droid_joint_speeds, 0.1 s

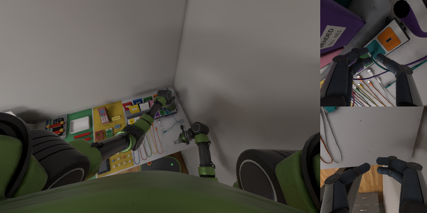R joints -1 -23 111 38 -101 74, 285 -150 74, 0 0 -100, 35 -94 0, 13, tips 0 -16 130, 12 14 130, -12 14 130. L joints -26 20 65 29 -82 85, 536 -35 68, 16 14 -98, -44 -88 -19, 13, tips 0 15 144, 12 -20 147, -12 -10 144. Torso joints 816. Base. Head 3 62. Camera 98 2 953, 47 2 -88, 5 -100 0

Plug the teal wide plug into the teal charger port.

[0.00, 0.00, 0.00, 0.00, 0.00, 0.00, 0.90, 0.000, 0.000, 0.000, 0.000, 0.000, 0.000, 0.000, 0.000, 0.000, -0.12, -0.38, 1.03, -0.16, -0.34, 0.20, 0.81, 0.000, 0.038, 0.003, 0.000, -0.039, 0.000, 0.000, -0.031, 0.007, 0.000, 0.000, 0.000, 0.00, 0.00, 0.00]
